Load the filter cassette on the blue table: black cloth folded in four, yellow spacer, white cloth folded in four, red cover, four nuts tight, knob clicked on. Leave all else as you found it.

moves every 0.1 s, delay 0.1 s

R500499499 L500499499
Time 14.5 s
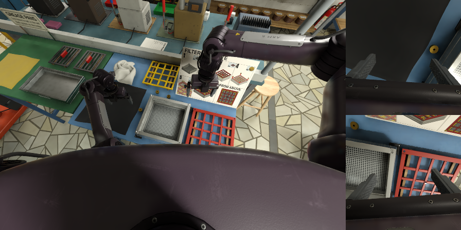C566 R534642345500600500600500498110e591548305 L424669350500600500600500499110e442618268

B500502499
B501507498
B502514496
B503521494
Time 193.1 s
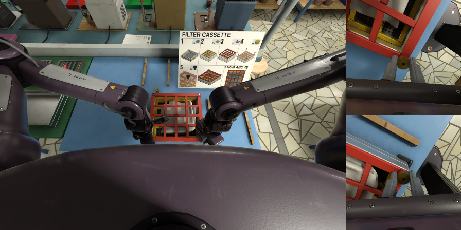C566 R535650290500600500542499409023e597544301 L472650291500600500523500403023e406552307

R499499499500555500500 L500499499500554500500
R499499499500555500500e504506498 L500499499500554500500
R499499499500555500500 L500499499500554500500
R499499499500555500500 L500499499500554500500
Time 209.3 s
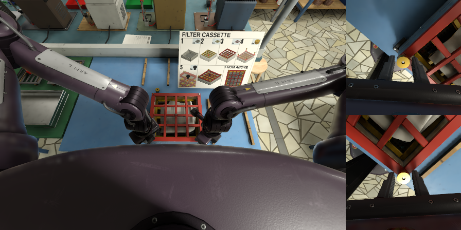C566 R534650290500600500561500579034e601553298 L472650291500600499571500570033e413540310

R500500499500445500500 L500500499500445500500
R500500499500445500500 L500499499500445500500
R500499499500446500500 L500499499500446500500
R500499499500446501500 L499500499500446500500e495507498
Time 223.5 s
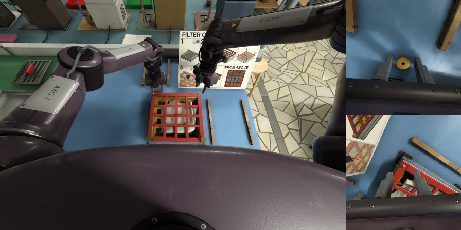C566 R536639352500600500557500418041e582530307 L476667371500600500600500509044e441565314

L500499498500500500460
hold
hold
L499499498500500500469
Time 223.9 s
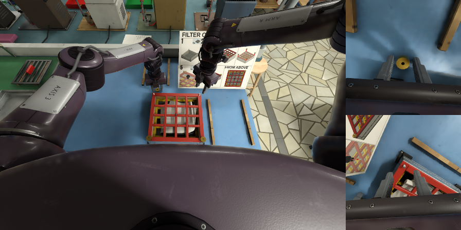C566 R536639352500600500557500418041e582530307 L476667371500600500600500509031e441565314

hold
hold
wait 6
L499499497
hold
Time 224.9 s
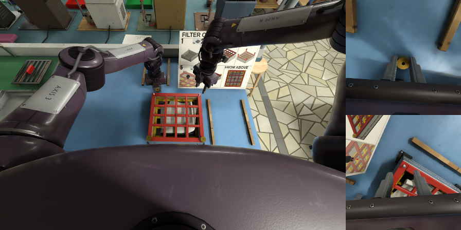C566 R536639352500600500557500418041e582530307 L476667371500600499600500509024e441565314

hold
hold
L499486497
L499471497
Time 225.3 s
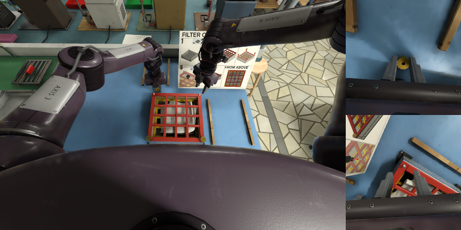C566 R536639352500600500557500418041e582530307 L476667371500600499600500509024e441565314

L499454498e488473503
R499497499500502500503 L500446498
R497488504500514500500 L499449498500500500500
R495478510501528500500 L499461498e498475502
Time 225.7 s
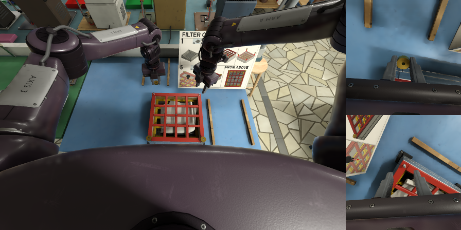C566 R536637352500600499554499416041e582530307 L477647371500600500600500509024e434554315

R492471514500537500500 L499478498e503482501
R491468516500543500500
R490466517500545500500
R490466516500545500500
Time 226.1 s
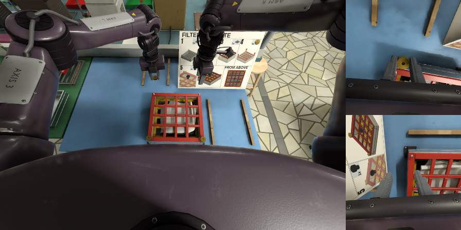C566 R532625359500600500498500400044e580529307 L476639371500600500600500509024e432547315

R490466516500545500500e478489503
R491466516500545500500e472482502
R491465516500546499500e469481500
R490466516500545499500e467485500
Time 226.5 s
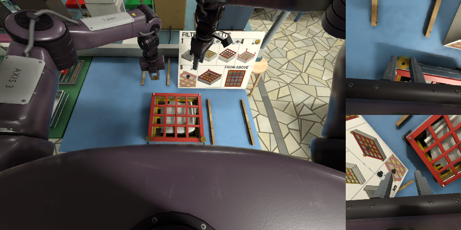C566 R528610367500600499435499424044e573524308 L476639370500600500600500509024e432547315

R491467516500544500500e466485499
R492469515500541500500e466488498
R494475511501533500500e470494500
R496483506501523500500e477500501
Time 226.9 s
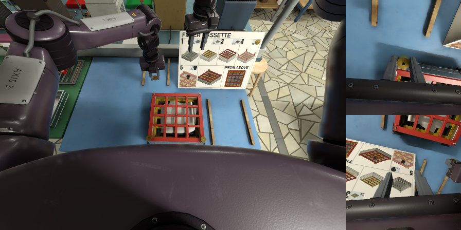C566 R524596374499600500402499478044e560516307 L476639370500600500600500509024e432547315

R498491502500512500500
hold
hold
hold
